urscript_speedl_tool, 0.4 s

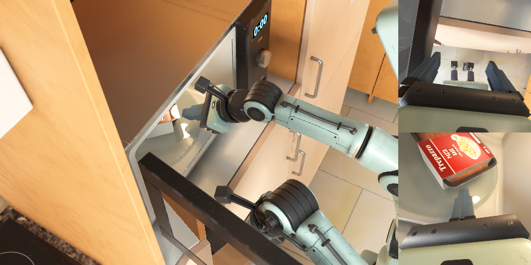R -84 802 672, -71 59 39, 23 -34 91, 0. L 29 817 383, -27 92 27, 58 -7 81, 94. Camera 828, -6 79 61, 100 8 0

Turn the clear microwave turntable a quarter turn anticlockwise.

speedl(in_tool([0.051, -0.132, -0.008, 0.00, 0.00, 0.00]), a=5) # right
rq_move(255) # right
speedl(in_tool([0.000, 0.000, 0.000, 0.00, 0.00, 0.00]), a=5) # left
rq_move(0) # left
